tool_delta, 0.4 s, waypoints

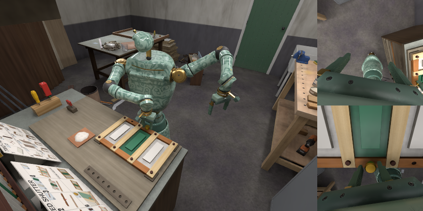R -65 753 754, 0 100 0, -93 0 37, 42. L 374 610 759, 0 100 0, -91 0 -42, 110. Base. Camera 827, 1 61 80, 100 -1 0

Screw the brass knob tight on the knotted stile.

R499500500500500398500 L500500500 B500500500
